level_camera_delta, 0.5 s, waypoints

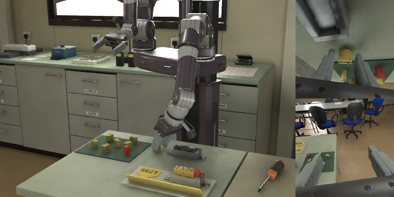R -191 252 1741, -46 29 -84, -89 -13 44, 94. L 36 551 1366, -36 87 33, -73 -4 -68, 41. Base. Camera 578, 0 26 96, 100 1 0

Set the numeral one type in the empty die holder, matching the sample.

R500500500 L501489499473562508500 B500500500
